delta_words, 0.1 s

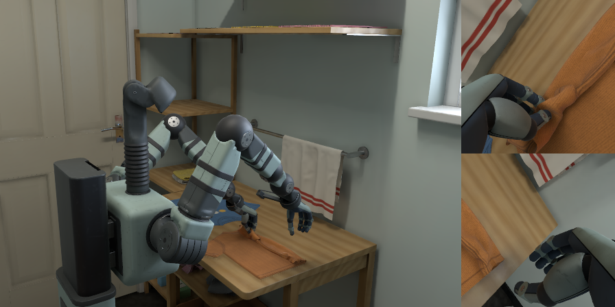R 217 587 1313, 1 100 -1, 72 0 70, 30, tips 13 18 105, 17 61 105, 4 60 105, -10 62 102. L 74 685 1514, -1 100 0, -82 0 -57, 0, tips 15 -41 101, 18 -52 106, 1 -44 104, -10 -42 103. Base. Camera 726, 0 25 97, 100 -1 0

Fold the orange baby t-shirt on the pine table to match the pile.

R right 0t500500500i500500500m500501500r500500500 L right 7 up 11 away 6 tipaway 0t503474482i498527487m502509495r500501500 B500500500
